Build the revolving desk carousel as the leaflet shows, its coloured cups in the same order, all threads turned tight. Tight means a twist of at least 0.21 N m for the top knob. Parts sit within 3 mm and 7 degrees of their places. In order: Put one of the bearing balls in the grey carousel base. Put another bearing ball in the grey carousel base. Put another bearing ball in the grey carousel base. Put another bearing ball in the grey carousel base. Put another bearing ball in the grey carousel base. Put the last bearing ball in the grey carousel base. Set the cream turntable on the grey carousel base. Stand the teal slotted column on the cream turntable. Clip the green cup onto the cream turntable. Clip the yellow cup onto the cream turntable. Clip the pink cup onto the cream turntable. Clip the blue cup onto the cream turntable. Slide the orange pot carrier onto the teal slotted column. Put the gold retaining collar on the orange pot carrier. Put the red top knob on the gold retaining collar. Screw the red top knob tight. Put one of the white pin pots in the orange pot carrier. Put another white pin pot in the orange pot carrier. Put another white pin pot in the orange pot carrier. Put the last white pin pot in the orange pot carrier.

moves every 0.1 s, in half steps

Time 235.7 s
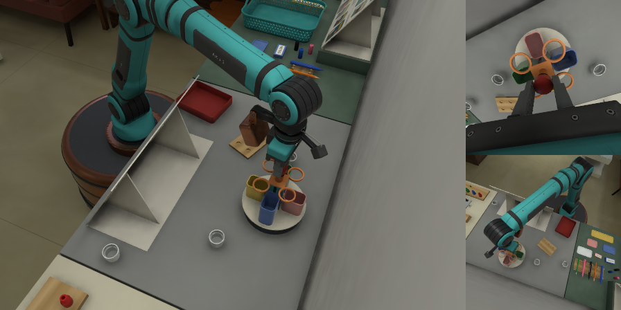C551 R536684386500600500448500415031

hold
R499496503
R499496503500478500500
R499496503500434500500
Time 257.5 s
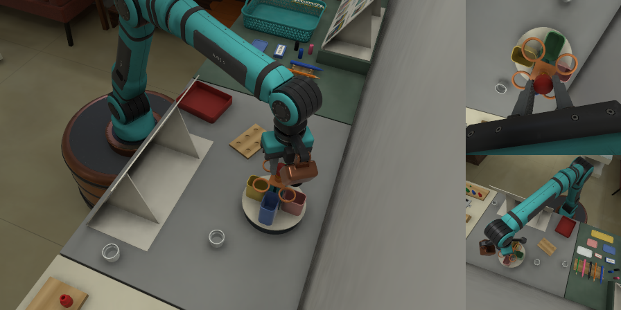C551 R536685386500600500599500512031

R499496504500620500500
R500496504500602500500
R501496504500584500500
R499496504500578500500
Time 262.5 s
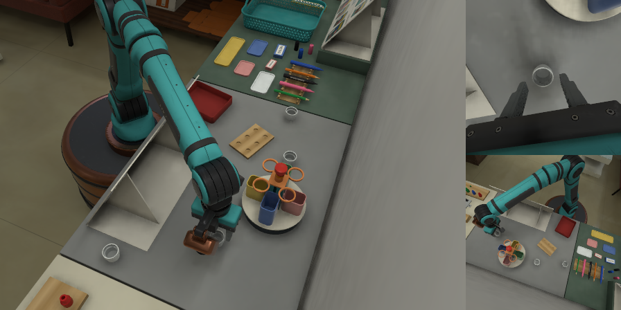C551 R496718358500600500592500462056

R499540503
R499534503
R501524502
hold
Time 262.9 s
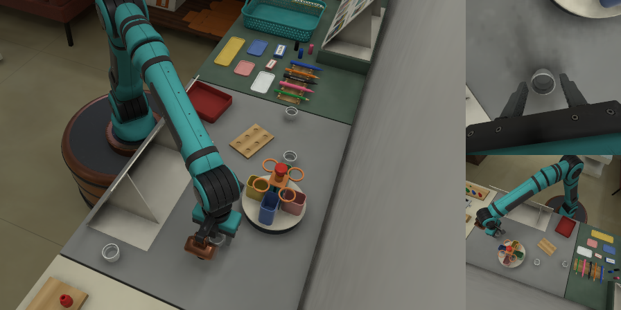C551 R496724358500600500592500462056

hold
R499498503
R499498503500500500490
hold
hold
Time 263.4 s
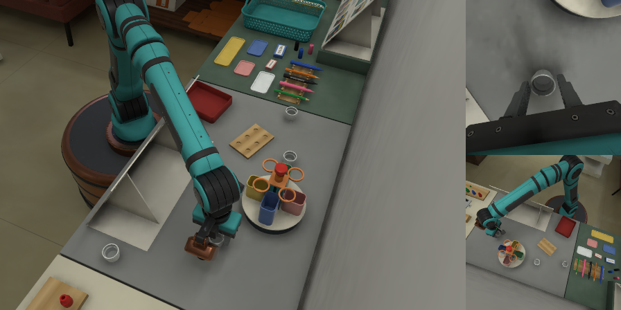C551 R496724358500600500592501462046

hold
R499496503500500500460
R499496503500500500460
R499496503500500500490
R501496502500500500490
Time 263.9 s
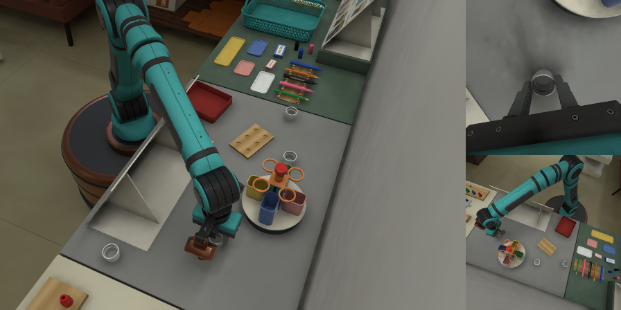C551 R496724358500600501592501462039

R501496502500500500490
hold
R499498503
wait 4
R503470503
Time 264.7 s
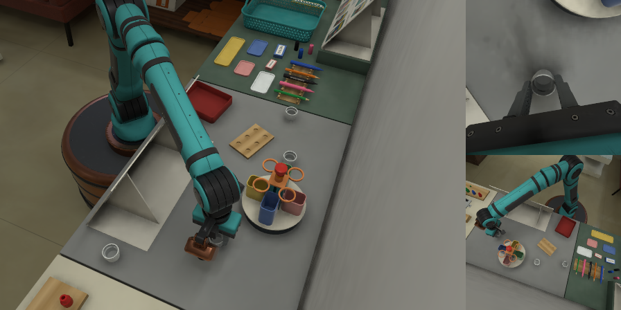C551 R496724358499600501592501462039

R509440505497498499500
R531406513497494499500
R557388522498490501500
R586384530500486500500
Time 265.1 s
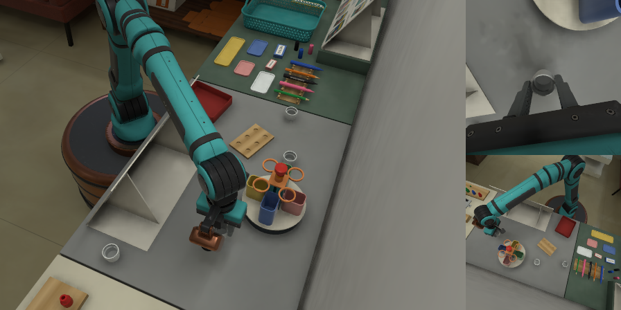C551 R501711360500600499593500464039

R601386534500484500500
R610394539500482500500
R615400542500480500500
R618412546502480499500
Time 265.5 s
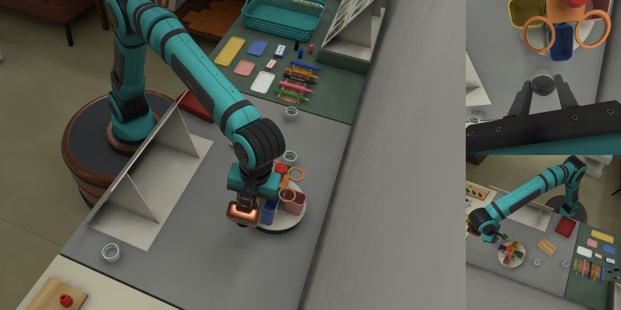C551 R519693366499600499597501474039

R616426545502480499500
R600448542502482500500
R577474535502486500500
R547504524
